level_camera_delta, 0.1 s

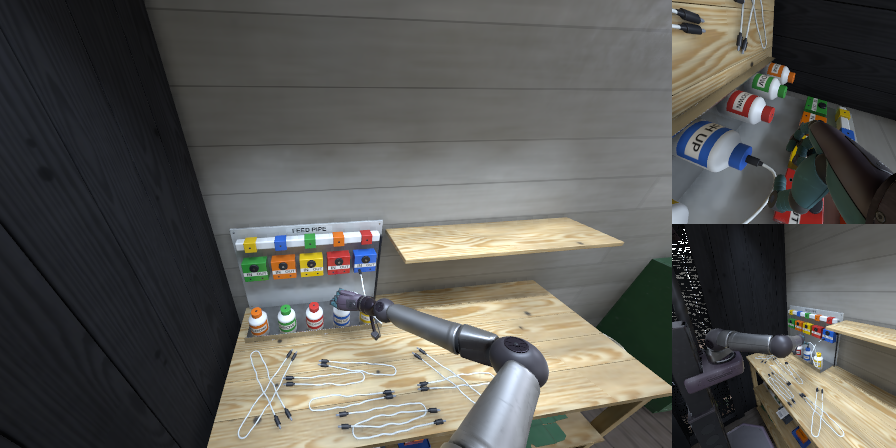R 31 719 686, -10 47 88, -99 0 -11, 23, tips 17 21 106, 16 73 107, 6 44 75, -10 40 66, -21 39 60. Base. Camera 930, 0 47 88, 100 0 0

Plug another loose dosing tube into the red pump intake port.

R501492492500500500501t500500500i500500500m500500500r500500499l500500500 B500500500
